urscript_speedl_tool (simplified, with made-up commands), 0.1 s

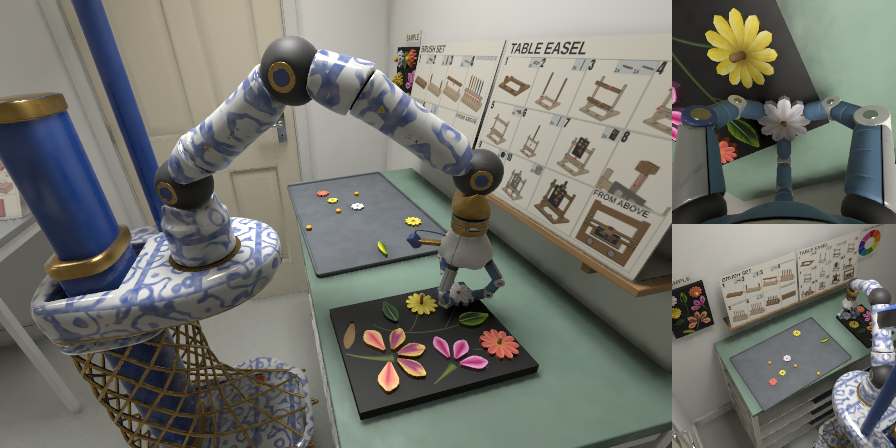R 214 438 477, 1 100 0, 73 0 68, 47, tips 0 -31 135, 27 16 134, -27 16 134. Base. Camera 470, -3 49 87, 100 6 0

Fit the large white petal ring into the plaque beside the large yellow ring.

speedl(in_tool([0.000, 0.001, 0.029, 0.00, 0.00, 0.00]), a=5)
rq_move(198)
set_thumb([0.000, 0.000, 0.000])
set_index([0.000, 0.000, 0.000])
set_middle([0.000, 0.000, 0.000])
set_base([0.000, 0.000, 0.00])
